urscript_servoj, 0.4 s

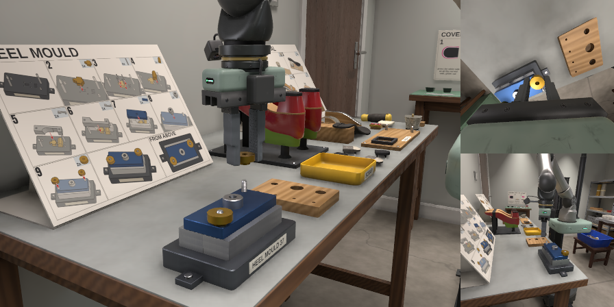R joints 81 40 51 106 -38 53 -80, 404 -340 911, 0 0 -100, -93 38 0, 29. Torso joints 498. Camera 919 -36 1060, -82 -52 -24, -54 84 -1
servoj([1.4111, 0.6925, 0.8904, 1.8500, -0.6691, 0.9320, -1.3926])
rq_move(188)
set_torso([0.498])

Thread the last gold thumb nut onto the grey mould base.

servoj([1.3708, 0.7313, 0.8986, 1.8308, -0.7014, 0.9325, -1.4615])
rq_move(255)
